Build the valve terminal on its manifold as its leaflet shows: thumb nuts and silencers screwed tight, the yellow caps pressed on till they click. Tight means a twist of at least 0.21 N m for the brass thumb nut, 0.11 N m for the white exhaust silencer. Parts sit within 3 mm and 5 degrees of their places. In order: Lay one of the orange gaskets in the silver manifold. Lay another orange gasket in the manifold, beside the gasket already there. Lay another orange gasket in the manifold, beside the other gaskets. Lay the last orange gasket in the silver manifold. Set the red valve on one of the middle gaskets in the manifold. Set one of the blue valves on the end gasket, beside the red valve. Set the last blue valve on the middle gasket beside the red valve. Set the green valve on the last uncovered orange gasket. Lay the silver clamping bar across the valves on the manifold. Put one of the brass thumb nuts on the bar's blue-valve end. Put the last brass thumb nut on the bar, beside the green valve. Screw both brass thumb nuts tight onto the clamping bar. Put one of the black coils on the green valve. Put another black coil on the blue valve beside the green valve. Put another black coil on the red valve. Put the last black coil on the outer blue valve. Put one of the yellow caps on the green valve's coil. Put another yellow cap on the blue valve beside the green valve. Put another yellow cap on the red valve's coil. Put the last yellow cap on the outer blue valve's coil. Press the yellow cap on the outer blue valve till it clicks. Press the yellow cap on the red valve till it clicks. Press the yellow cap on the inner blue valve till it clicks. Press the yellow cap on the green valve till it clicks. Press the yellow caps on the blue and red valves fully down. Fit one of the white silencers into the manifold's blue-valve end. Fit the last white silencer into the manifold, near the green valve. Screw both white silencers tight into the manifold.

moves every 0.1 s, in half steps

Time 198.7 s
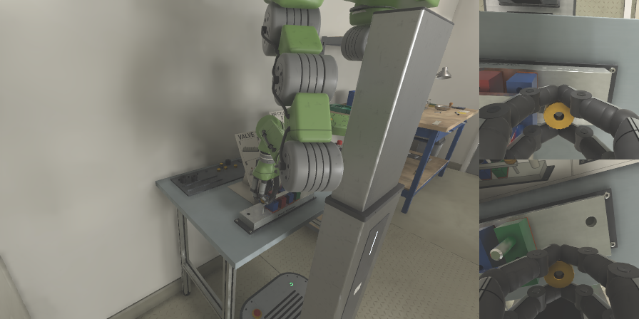C523 R571615461500600500593500537000t519496646i518506646m482504645r482498644e646554481 L529615426500600500418500443000t519504645i518493646m482494646r482505646e537547350

R499498502500610500500 L500498500500612500500i500530481m500529482r500471481
R499498502498612499500 L500496500500612500500r500470481
R500498500498612499500 L499496502500612500500t499483490
R500498500500610500500 L499498502500612500500
R500498500500610500500 L500498500500612500500
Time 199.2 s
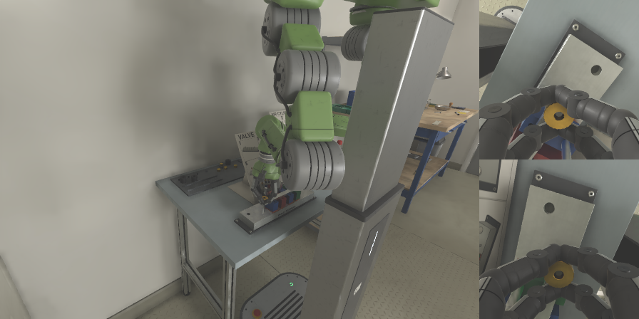C523 R571615461499600500578500438000t519496646i518506646m482504645r482498644e645556481 L529615426500600500410501544000t520501644i518494646m482495645r482505646e538546350

R500498500500610500500 L500496500500612500500i500530481
R500498500500610500500 L500496500502612501500m500529482
R500498500498612499500 L500498500502614501500
R500498500498612499500 L500498500500614500500
R500498500500610500500 L500496500500612500500
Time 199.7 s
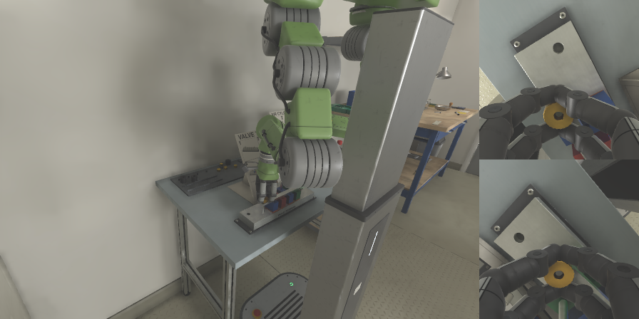C523 R571615461500600500484500401000t519496646i518506646m482504645r482498644e645558480 L529615426500600500497500600000t520501644i518494646m482495645r482505646e537545350

R500498500500610500500 L500496500500612500500i500531480
R500498500500610500500 L499498502500612500500
R500498500500610500500e499500502 L499498502500612500500e503502497
R500498500500612500500 L499496502502612501500
R500498500500612500500 L499496502500612500500
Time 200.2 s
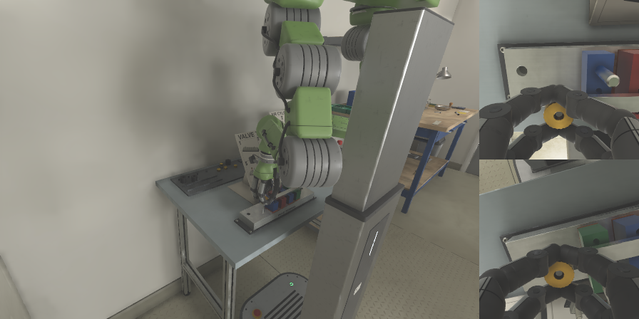C523 R571615461500600501406500465000t519496646i518506646m482504645r482498644e645559480 L529615426499600500586501551000t520500644i518493647m482495645r482505646e536545350

R500498500500610500500 L499498502500612500500
R500498500499584502500 L499498502501612498500
R500498500499540502500 L499496502501612498500
L499496502500588500500r500469480
L499498502500542500500
